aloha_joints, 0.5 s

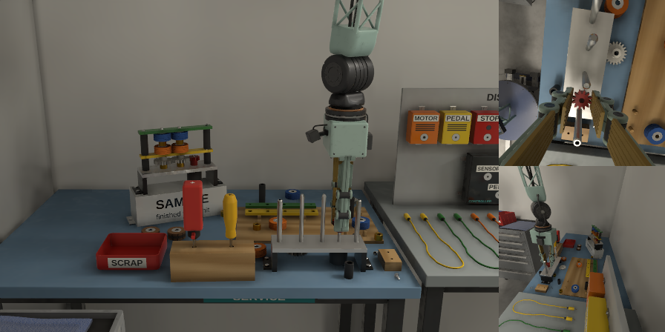R joints -8 50 122 1 8 -53, 661 94 91, 0 0 -100, 87 -49 0, 32. Torso joints 328. Camera -236 840 563, 84 -47 -29, -49 -87 0
[-0.147, 0.874, 2.124, 0.014, 0.146, -0.927, 0.18, 0.328]

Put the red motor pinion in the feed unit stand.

[-0.147, 0.925, 2.115, 0.019, 0.103, -0.931, 0.13, 0.328]
